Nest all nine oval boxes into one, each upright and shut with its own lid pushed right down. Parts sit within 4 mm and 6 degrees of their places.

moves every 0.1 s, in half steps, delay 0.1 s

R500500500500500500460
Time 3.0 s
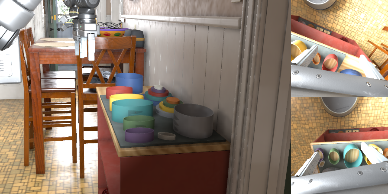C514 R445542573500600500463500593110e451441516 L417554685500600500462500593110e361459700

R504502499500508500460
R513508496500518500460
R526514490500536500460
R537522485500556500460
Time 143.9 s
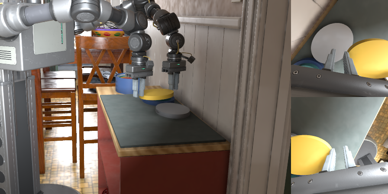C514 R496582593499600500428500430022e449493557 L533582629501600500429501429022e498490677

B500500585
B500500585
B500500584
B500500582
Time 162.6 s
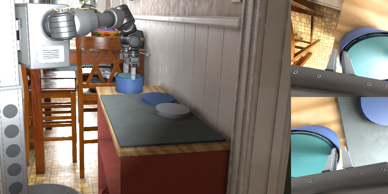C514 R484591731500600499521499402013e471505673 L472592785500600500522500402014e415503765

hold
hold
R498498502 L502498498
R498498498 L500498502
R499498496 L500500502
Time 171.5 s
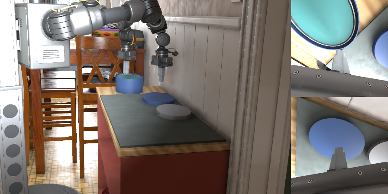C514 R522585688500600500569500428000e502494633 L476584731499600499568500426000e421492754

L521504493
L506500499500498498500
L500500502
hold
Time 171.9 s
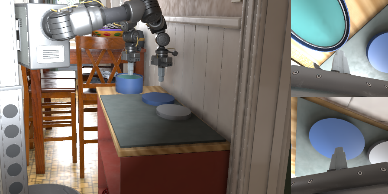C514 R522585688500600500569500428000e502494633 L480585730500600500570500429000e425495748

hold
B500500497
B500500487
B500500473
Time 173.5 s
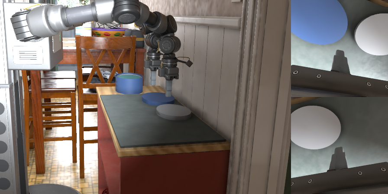C514 R525585598501600500522500402000e479494562 L511585656500600500522500403000e473495701

B500500485
R501500506 L499500506
hold
R499498504
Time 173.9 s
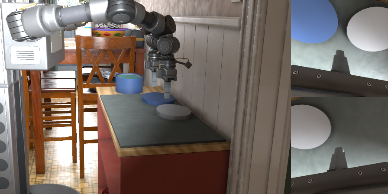C514 R524585594501600500519500402000e477494559 L512585653500600500520500402000e475495698

hold
hold
hold
R500500500
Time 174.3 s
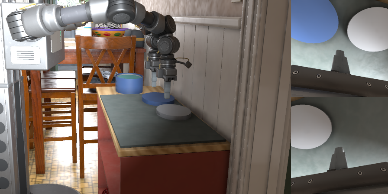C514 R524585595501600500519500402000e477494560 L512585653500600500520500402000e475495699

hold
hold
hold
R508508501 L508508501
R519518505 L519518505
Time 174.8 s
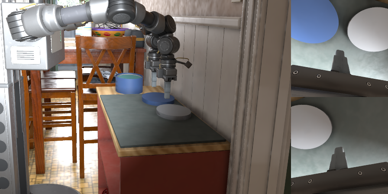C514 R524585595501600500519500402000e477494560 L512585653500600500520500402000e475495698

R537536509500498500500 L537536507
R553548510500498500500 L551548510500498500500
R561558511 L557558508
R559556511500498500500 L559556511
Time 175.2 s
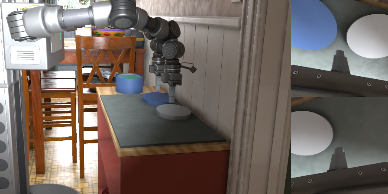C514 R530591596500600500520500402000e479500568 L518591654500600500520500402000e476501694

R545544509 L545544509
R529526506 L527526506
R516510504 L512510502
L504502499
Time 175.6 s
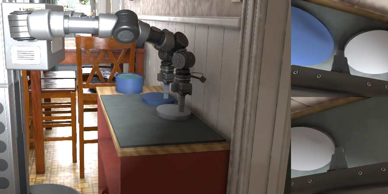C514 R540600598499600500521501402000e480513584 L527600656499600500521500402000e475511685

hold
hold
L500500500
R500508500 L500506500
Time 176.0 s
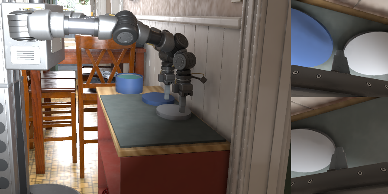C514 R541601598500600500521500402000e480514585 L528601656500600500521500402000e475511684

R500520502500498500500 L500520500500498500500
R500530502 L500530500
R502532502 L502532500
R499524504 L500522498
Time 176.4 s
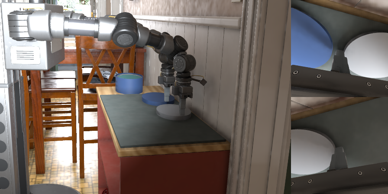C514 R541605598500600500522500402000e479518587 L528605656500600500522500402000e474516682

R497512508 L501510492
R497502510 L502500488500500498500
R499498510 L502500488
hold
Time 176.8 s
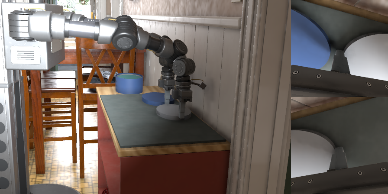C514 R540607600500600500522500402000e479520588 L528607655500600500522500402000e474517680

R499500508500500500500
hold
hold
hold
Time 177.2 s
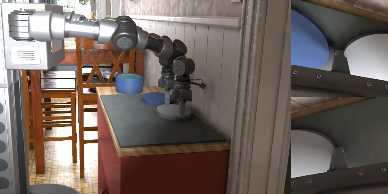C514 R540607600500600499521499402000e479520589 L529607655500600501522501402000e473517679

R497482508 L499484494
R494464511 L498466500
R480448527502506500500 L497448518498508500500
R462442549502514500500 L492440539498514500500
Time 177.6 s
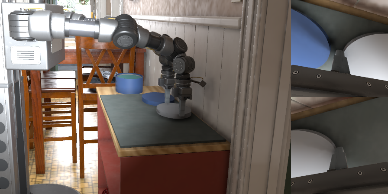C514 R540604600500600499521499402000e479516587 L529604655500600501522501402000e474515681

R449446569504520501500 L489446561498520500500
R440458580504522501500 L488458571496524501500
R435466587504524503500 L487466577496526501500
R434468589504526503500 L487470575498528502500
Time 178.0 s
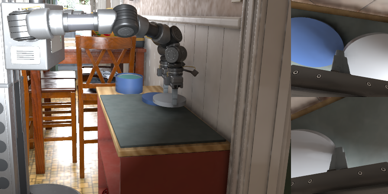C514 R530594613501600499506499400000e480505582 L526594669500600501507501400000e476501701

R434470591502526500500e495472519 L485472575498528500500
R434472591502526500500e494470529 L485470573496528499500
R434470593504526501500e491464537 L483470572496526501500
R433472595504526501500e490472543 L485472573498528502500
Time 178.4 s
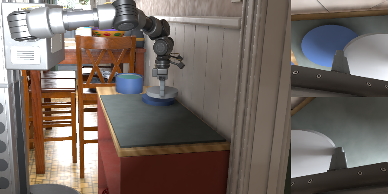C514 R519589627501600499490499401000e479500585 L524589683500600501491501400000e475495714

R435470596504526501500e487472551 L484472568498528500500e482478570
R438472592504524503500e484474554 L484472564498526500500
R450476578504520501500e485480548 L487478551498522502500
R463484559504514501500 L489484535498516502500
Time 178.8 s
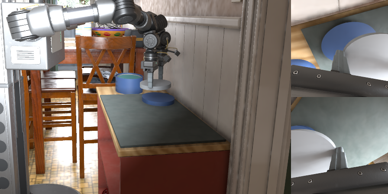C514 R504583647500600499471499404000e475494597 L521583700501600501471501404000e471489729

R481490534504508501500 L494490513
hold
hold
hold
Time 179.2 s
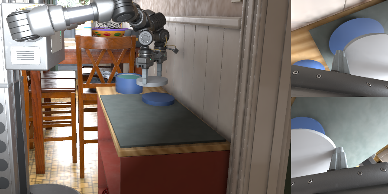C514 R501581652500600500466499406000e475493599 L520581704500600501466501406000e470488732

hold
B500500503
B500500513
B500500527
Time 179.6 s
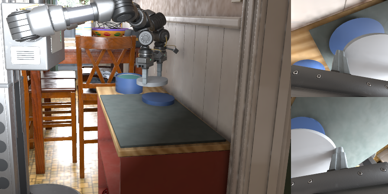C514 R501581652499600500466500406000e475493601 L520581705500600501467501406000e468488733

R500498512 L496500497 B500500540
L494500499 B500500552
B500500561
L497498495 B500500568
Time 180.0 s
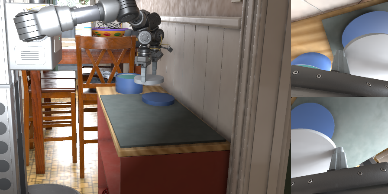C514 R498581670499600500479500402000e480494618 L510582725500600501480501402000e453488747

L497498493 B500500572
R499498508 L497498493 B500500573
B500500572
B500500569
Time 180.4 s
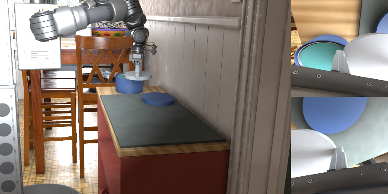C514 R488581698499600500501500400000e481494643 L488582755500600501501501400000e427488764

B500500562
B500500552
L504498488 B500500541
R502496502 B500500528
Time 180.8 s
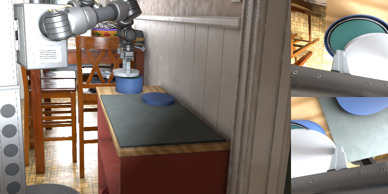C514 R475581719499600499518499402000e479494662 L465582774500600501519501402000e405488772

L506498489 B500500514
R502498502 L506498487
hold
hold
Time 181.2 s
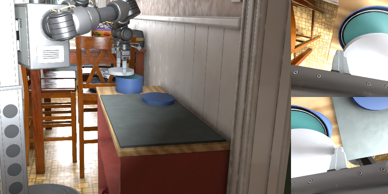C514 R472581723500600499522499402000e479493665 L460581778500600501523501403000e402488773

hold
hold
R506504513 L512506500e506516499
R519508521 L523510505496502499500e517528494
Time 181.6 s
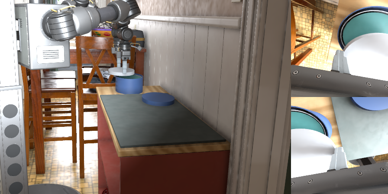C514 R472581723499600499522499402000e479493665 L460581778500600501523501403000e403488773

R538508532 L540510518
R550504542502500498500 L553506526
R547500537 L549502523
R534498529 L538500516
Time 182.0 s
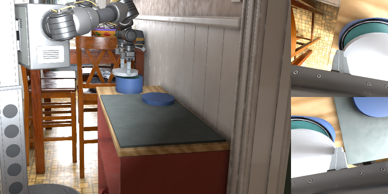C514 R481583728500600499522499402000e473497670 L468583783500600500522500403000e412495767

R517502519 L521502505498502498500
R504506511 L508506497
R499506508 L503508494
R497504508 L503506492
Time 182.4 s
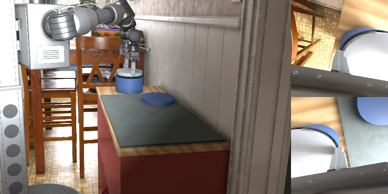C514 R484584730500600499522499402000e471499672 L472584785500600500522500402000e414497764

R499502506
hold
R497500506 L501500492
hold
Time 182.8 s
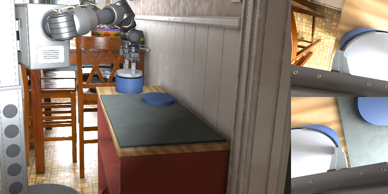C514 R484585730500600499522499402000e471499672 L472585785500600501522500402000e414497764

hold
hold
R497510506 L501512492
R497520506 L501522492
R497526508 L501528492e501526504
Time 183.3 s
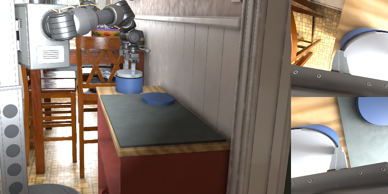C514 R484587730500600499522499402000e471501672 L472587785500600501522501402000e414499765

R497522508 L503524492e501526504
R497514506
L501504490
hold
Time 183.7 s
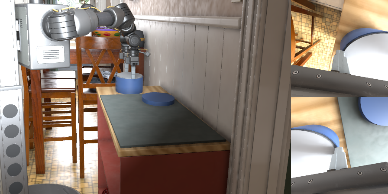C514 R484590731500600499522499402000e471503673 L472590785500600501522500402000e415502765

hold
R497498508
R497498504 L503500496
R498498498 L502498502
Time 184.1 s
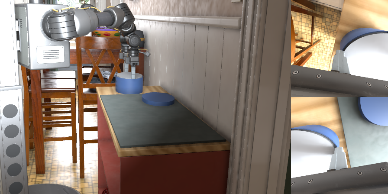C514 R484590731500600499522499402000e471503672 L472590785500600500522500402000e415502765

R501498494 L499498504
R503498494
R503500496 L497500504
R500500498
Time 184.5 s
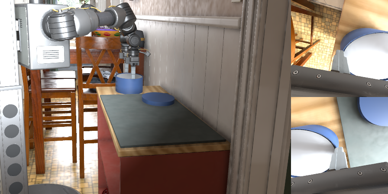C514 R484590730500600500522500402000e473502671 L472590786501600500522499402000e415502765

hold
hold
R500498500500500500530 L500500500500500500530
hold
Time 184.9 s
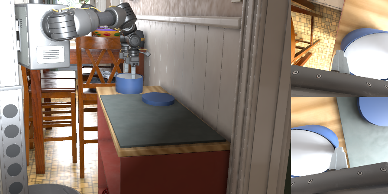C514 R484590730500600500522500402000e474502671 L472590786501600499522499402000e415503765

hold
hold
hold
hold
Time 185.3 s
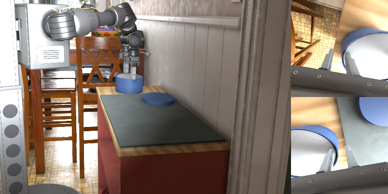C514 R484590730500600500522500402030e474502671 L472590786501600499522499402030e415503765

hold
R498504500 L500502498
R498508500 L500506498
R500510500 L500508500
R502508498 L500508500
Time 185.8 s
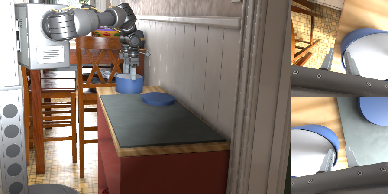C514 R484591730500600500522500402030e474503671 L472591786501600499522499402030e415503765

R500504498
hold
hold
R500488500 L500486500
R503470496500500500470 L501470496500498500470
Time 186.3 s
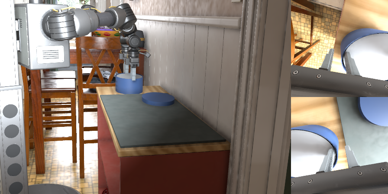C514 R484591729500600500522500402030e474503671 L472591786501600499522499402030e415503765

R515456482500498500500 L511456479500496500500
R530456462500494500500 L523456455500494500500
R549472441500492500500 L539472429500490500500
R561492428500490500500 L547492414500488502500
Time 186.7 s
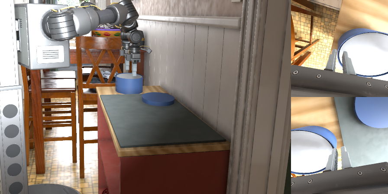C514 R487584726500600500524500403003e478497667 L474584782501600499524499403009e416499763

R568504421500490500500 L552504405500486502500
R570504419500490500500 L553506403502484500500
R569502417500488500500 L551508402502484500500
R567502417500488500500e547488430 L548506406500486500500
